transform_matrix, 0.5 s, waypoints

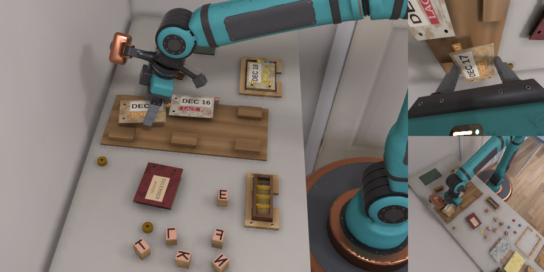R 646 -250 73, 32 -7 -94, 24 97 1, 75. Camera 795 606 906, -22 -64 -73, -95 30 2
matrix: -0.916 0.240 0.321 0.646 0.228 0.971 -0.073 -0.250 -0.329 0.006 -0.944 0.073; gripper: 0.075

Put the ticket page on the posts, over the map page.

matrix: -0.872 -0.388 0.298 0.494 -0.366 0.922 0.127 -0.302 -0.324 0.002 -0.946 0.075; gripper: 0.065
